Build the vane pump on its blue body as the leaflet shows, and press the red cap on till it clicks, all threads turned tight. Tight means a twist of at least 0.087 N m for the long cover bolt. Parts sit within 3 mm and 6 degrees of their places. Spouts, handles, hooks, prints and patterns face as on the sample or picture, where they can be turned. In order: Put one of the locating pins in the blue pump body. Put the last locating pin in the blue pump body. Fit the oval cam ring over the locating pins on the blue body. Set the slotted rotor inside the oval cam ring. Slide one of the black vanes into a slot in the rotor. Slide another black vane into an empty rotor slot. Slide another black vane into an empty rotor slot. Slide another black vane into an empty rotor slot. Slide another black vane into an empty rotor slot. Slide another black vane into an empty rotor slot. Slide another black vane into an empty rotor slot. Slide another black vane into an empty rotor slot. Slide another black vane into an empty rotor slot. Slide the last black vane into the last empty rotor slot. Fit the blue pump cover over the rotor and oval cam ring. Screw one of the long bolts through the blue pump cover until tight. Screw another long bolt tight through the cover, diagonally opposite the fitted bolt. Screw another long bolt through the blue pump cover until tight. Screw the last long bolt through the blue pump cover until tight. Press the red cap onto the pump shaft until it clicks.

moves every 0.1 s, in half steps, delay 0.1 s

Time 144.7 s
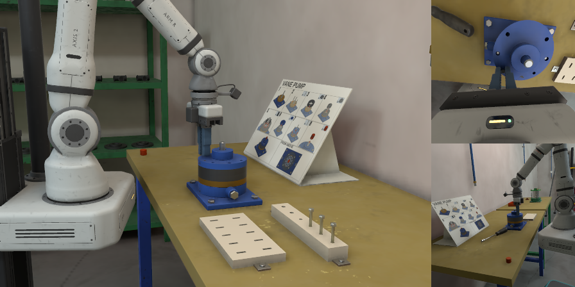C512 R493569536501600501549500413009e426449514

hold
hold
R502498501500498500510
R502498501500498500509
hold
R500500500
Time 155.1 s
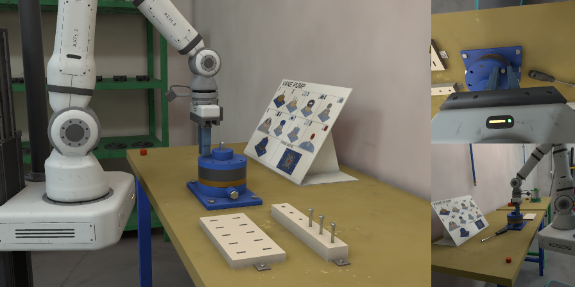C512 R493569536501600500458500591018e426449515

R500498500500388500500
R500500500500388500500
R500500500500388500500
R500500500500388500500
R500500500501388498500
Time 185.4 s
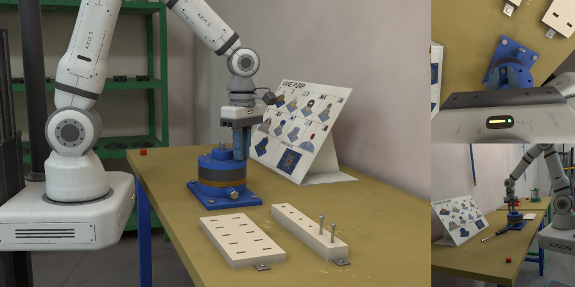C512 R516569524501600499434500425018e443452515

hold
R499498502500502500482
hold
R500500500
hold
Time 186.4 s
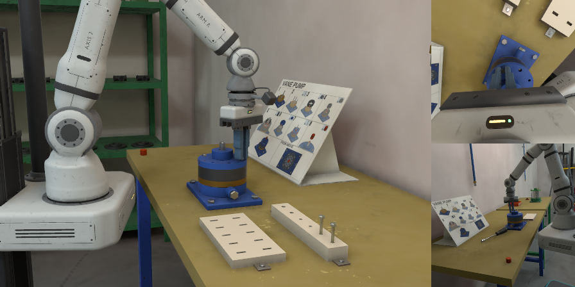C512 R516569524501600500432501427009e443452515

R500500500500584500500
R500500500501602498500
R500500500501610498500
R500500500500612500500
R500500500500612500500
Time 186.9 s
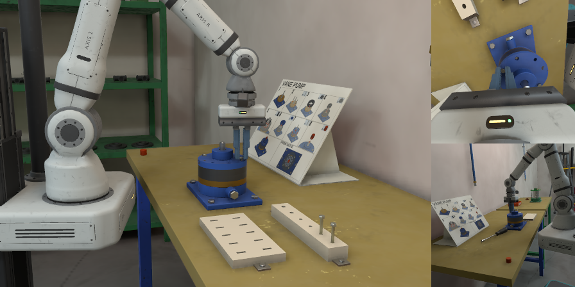C512 R516569524501600500400501504009e443452515

R500500500500610500500
R500500500500612500500
R500500500500612500500
R500500500501612498500
R500500500501612498500
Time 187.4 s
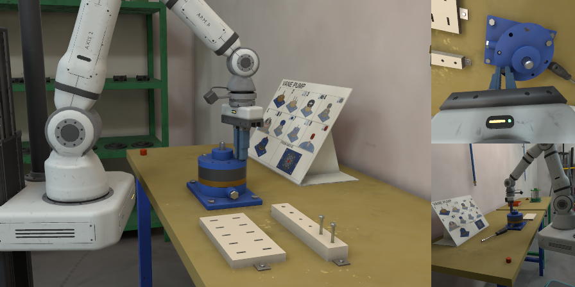C512 R516569524501600500452501588009e443452515

R500500500500612500500
R500500500500612500500
R501500498501612498500
R501500498501612498500
R501500498500612500500
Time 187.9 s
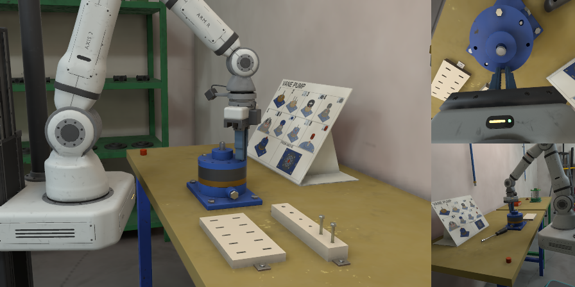C512 R516569524501600500552499586009e443452515

R501500498500612500500
R501500498501612498500
R501500498501612498500
R501500498500612500500
R501500498500612500500
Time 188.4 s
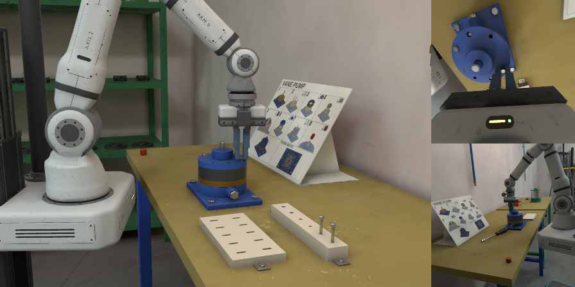C512 R516569524501600500600499499009e443452515

R501500498498612499500
R500500500498612499500
R500500500501612498500
R500498500501604498500
R500498500500566500500
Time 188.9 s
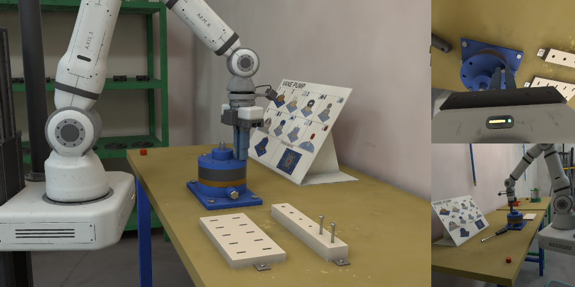C512 R516569524501600500550500414009e443452515

R500498500500524500500
hold
hold
R500500500500500500510
R500500500500500500509
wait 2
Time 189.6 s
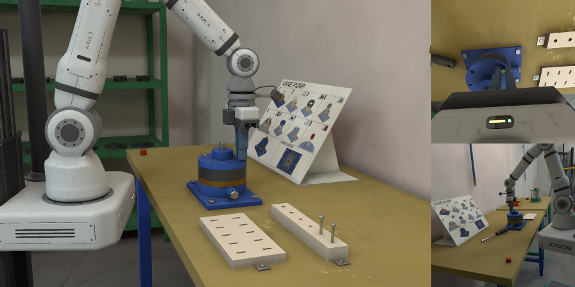C512 R516569524501600500532500405009e443452515

hold
hold
R500500500500486500500
R500500500500458500500
R500500500500430500500
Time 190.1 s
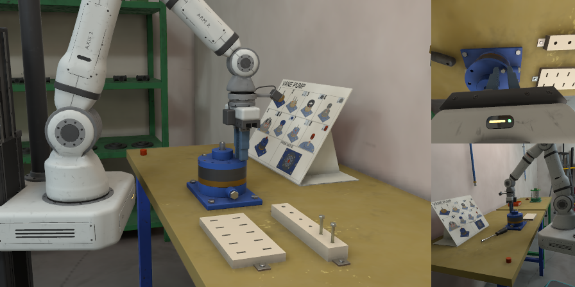C512 R516569524501600500540500408018e443452515

R500500500500406500500
R500500500500394500500
R500500500500388500500
R500500500500388500500
R500500500500388500500
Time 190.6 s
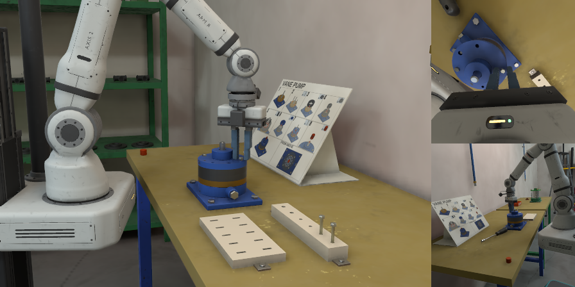C512 R516569524501600500597499476018e443452515

R500500500500388500500
R500498500500388500500
R498498499498388499500
R498500499498388499500
R500500500499388502500
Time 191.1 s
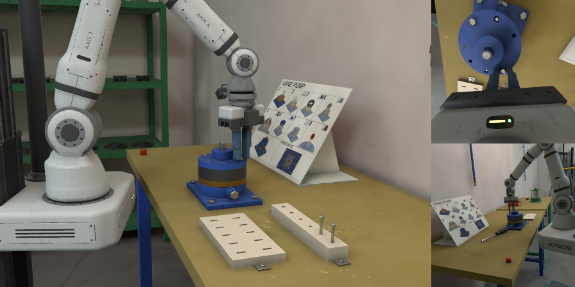C512 R516569524502600500570499571018e443452515

R502500501499388502500
R500500500500388500500
R498500499500388500500
R500500500500388500500
R502500501499388502500
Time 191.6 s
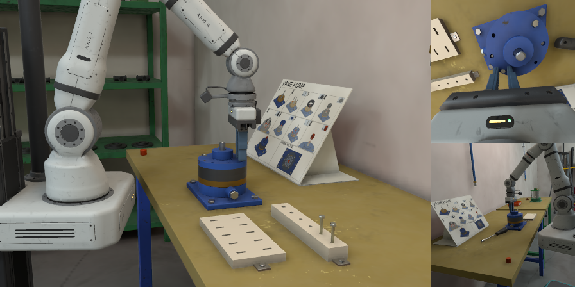C512 R516569524502600500484500599018e443452515

R500498500499388502500
R498498499500388500500
R500500500500388500500
R500500500500388500500
R500500500500388500500
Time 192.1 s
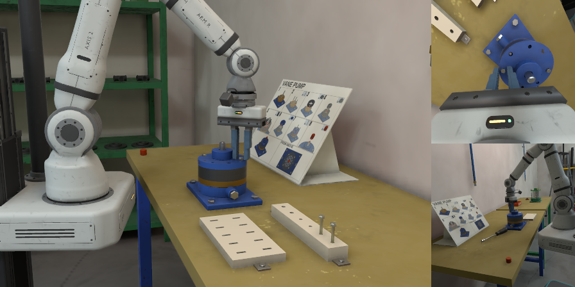C512 R516569524501600500404501526018e443452515

R498500499500388500500
R500500500500388500500
R500500500500388500500
R500500500500414500500
R500500500500458500500
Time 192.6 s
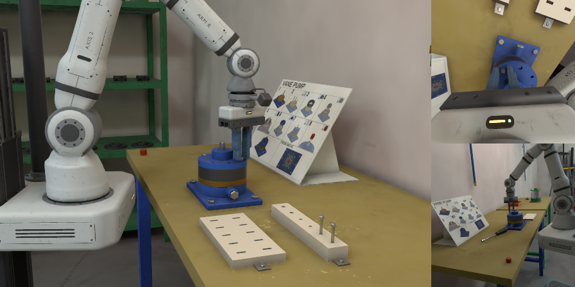C512 R516569524501600500421501438018e443452515

hold
hold
hold
R500498500500500500482
hold
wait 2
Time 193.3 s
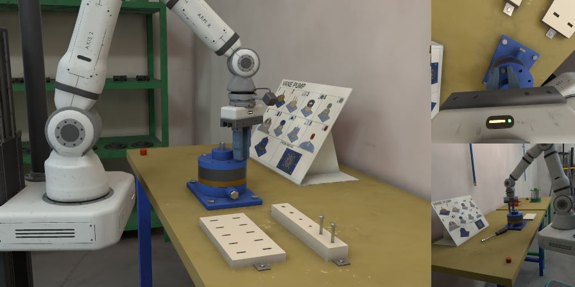C512 R516569524501600500434501424017e443452515

R500500500
hold
R500500500500516500500
R500500500500542500500
R500500500500570500500
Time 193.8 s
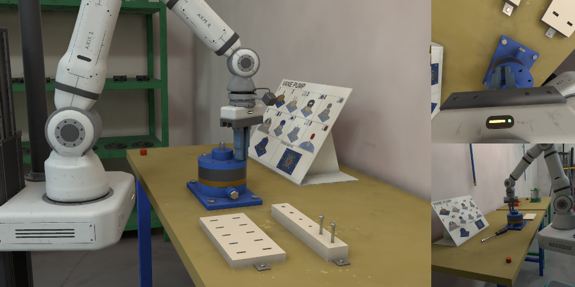C512 R516569524501600500431501428009e443452515

R500500500498594499500
R500500500498606499500
R500500500501610498500
R500500500501612498500
R500500500500612500500
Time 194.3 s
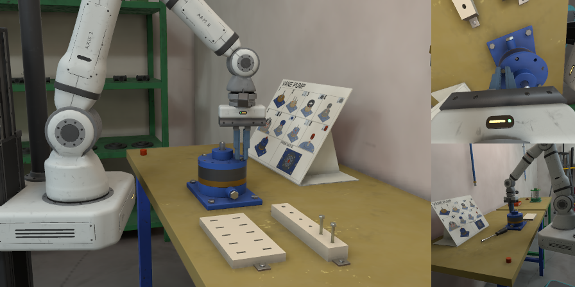C512 R516569524501600500400501503009e443452515

R502500501500612500500
R502500501500612500500
R502500501500612500500
R502500501501612498500
R503500500501612498500
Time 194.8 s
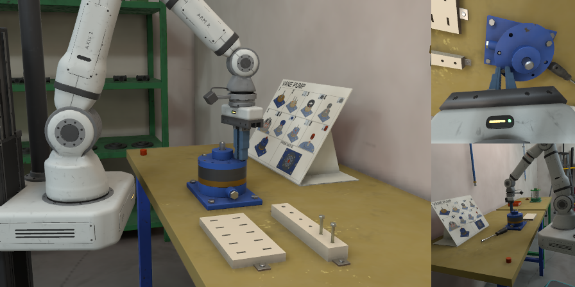C512 R516569524501600500452501588009e443452515

R503500500500612500500
R503500500500612500500
R503500500501612498500
R501500498500612497500
R501500498500612497500
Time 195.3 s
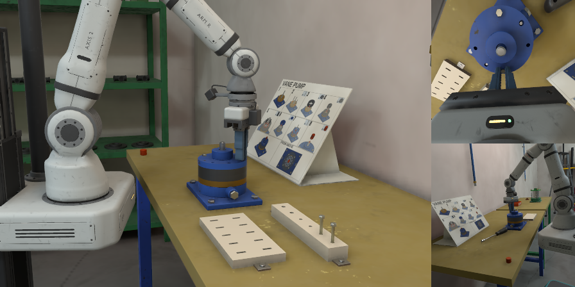C512 R516569524501600500552500586009e443452515

R501500498500612500500
R501500498500612500500
R501500498500612500500
R501500498501612498500
R501500498501612498500
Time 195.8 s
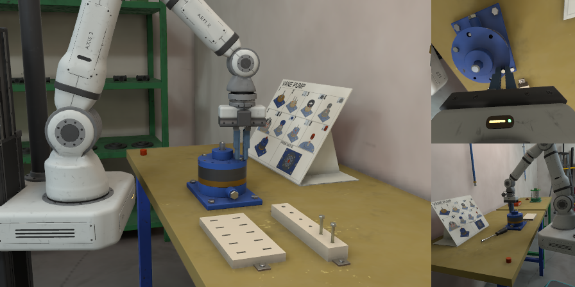C512 R516569524501600500600499499009e443452515

R501498498500612500500
R501498498500612500500
R501498498500612500500
R501498498498588499500
R500498500498542499500
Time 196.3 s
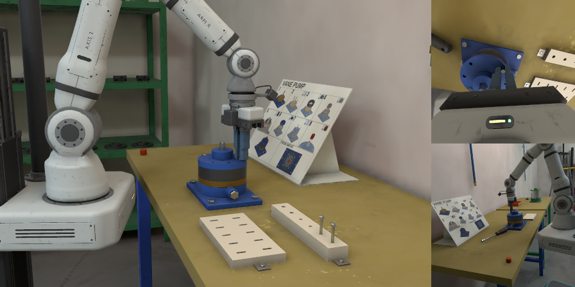C512 R516569524501600500550500413009e443452515

R500498500500510500500
hold
R500498500500500500500
R500500500500500500510
R500500500500500500509
hold
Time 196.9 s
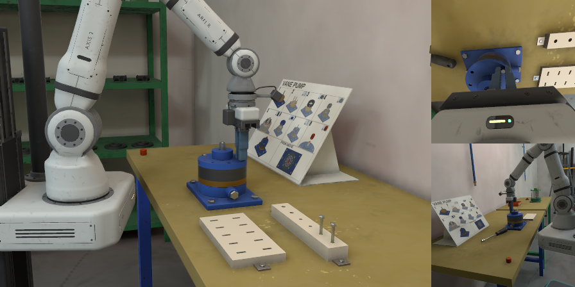C512 R516569524501600500533500405010e443452515

hold
R498500499500486500500
R498500499500458500500
R500500500500430500500
R500500500500406500500
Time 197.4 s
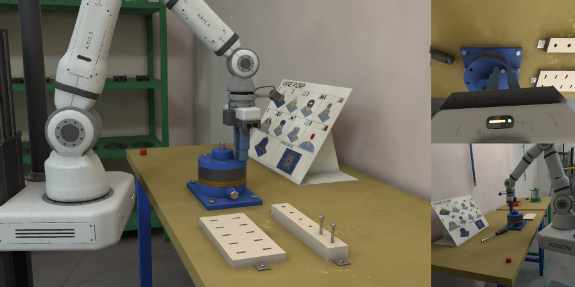C512 R516569524501600500540499408018e443452515

R500500500500394500500
R500500500500388500500
R500500500500388500500
R500500500500388500500
R500498500500388500500
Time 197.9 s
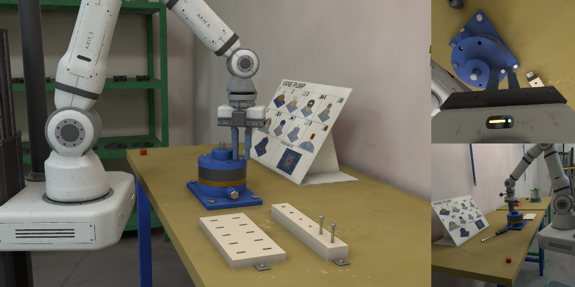C512 R516569524501600500599499486018e443452515

R500498500499388502500
R500500500499388502500
R500500500500388500500
R500500500500388500500
R498500499500388500500
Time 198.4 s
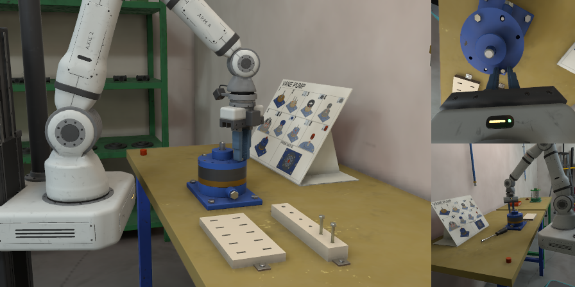C512 R516569524501600500562499578018e443452515

R500500500500388500500
R500500500500388500500
R500500500500388500500
R500500500500388500500
R500498500498388499500
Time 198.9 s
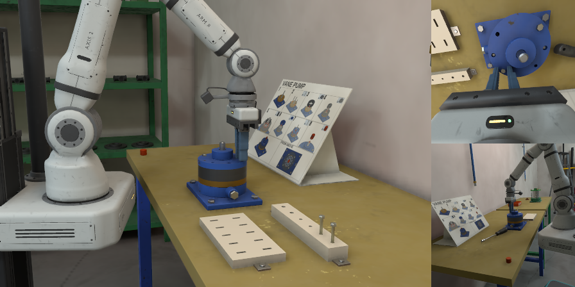C512 R516569524501600500464500593018e443452515

R500498500498388499500
R500500500499388502500
R500500500499388502500
R500500500500388500500
R498500499500388500500
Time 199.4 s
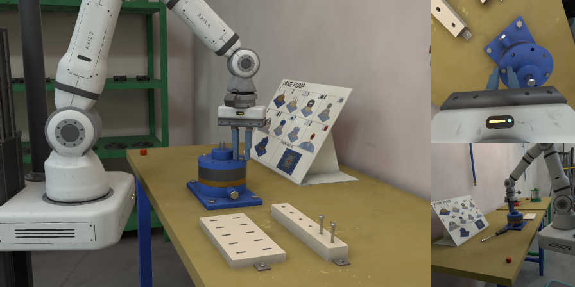C512 R516569524501600500401501516018e444452515

R500500500500390500500
R500500500500390500500
R500500500500412500500
R500500500500456500500
hold
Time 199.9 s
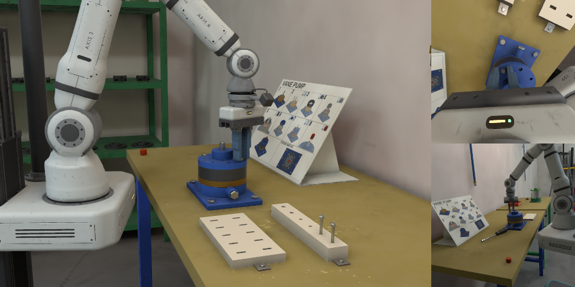C512 R516569524501600500431501428018e443452515

hold
hold
R500498500500500500482
hold
hold
hold
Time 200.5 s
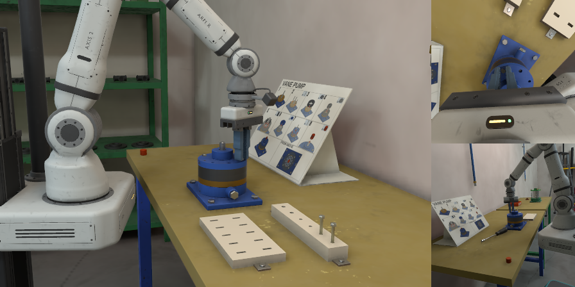C512 R516569524501600500435501424010e443452515

R500500500
hold
R500500500500516500500
R500500500500542500500
R500500500500570500500
R500500500500594500500
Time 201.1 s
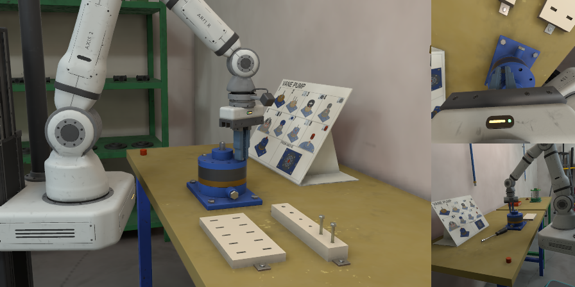C512 R516569524501600500424501435009e443452515

R500500500500606500500
R500500500500610500500
R500500500500612500500
R502500501500612500500
R502500501500612500500
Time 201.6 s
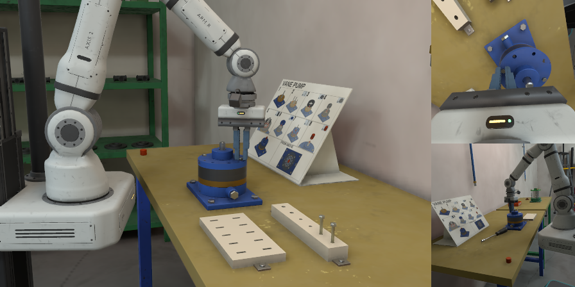C512 R516569524501600500403501524009e443452515

R502500501501612498500
R502500501501612498500
R502500501500612500500
R503500500500612500500
R503500500500612500500
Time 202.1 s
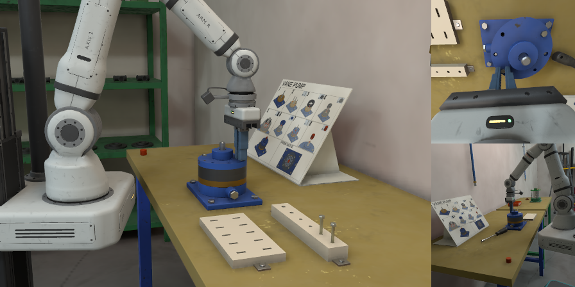C512 R516569524501600500471500596009e443452515

R503500500501612498500
R503500500500612497500
R503500500498612499500
R501500498500612500500
R501500498501612498500
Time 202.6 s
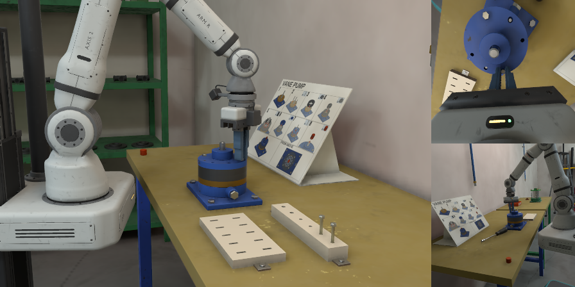C512 R516569524501600500568500573009e443452515

R501500498501612498500
R501500498500612500500
R501500498500612500500
R501500498500612500500
R501500498498612499500
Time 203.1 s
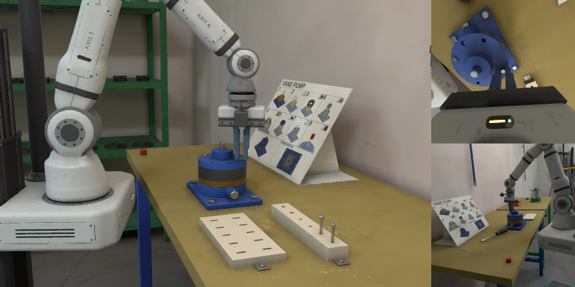C512 R516569524501600500598499478009e444452515

R501498498498612499500
R500498497500612500500
R500498497500588500500
R498498499500542500500
hold
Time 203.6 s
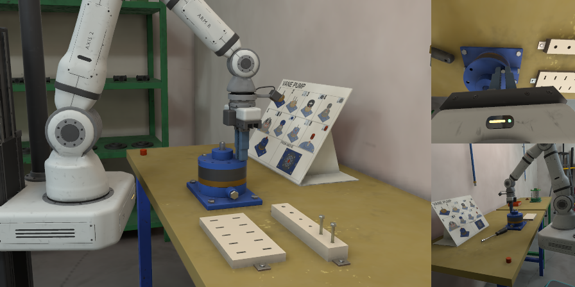C512 R516569524501600500537500407009e444452515

R498498499500500500500
hold
R498500499500500500510
R498500499500500500509
hold
hold
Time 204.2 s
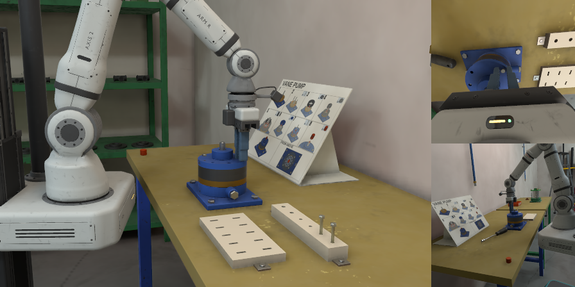C512 R516569524501600500532500405018e444452515

R500500500500484500500
R500500500500458500500
R500500500500430500500
R500500500500406500500
R500500500500394500500
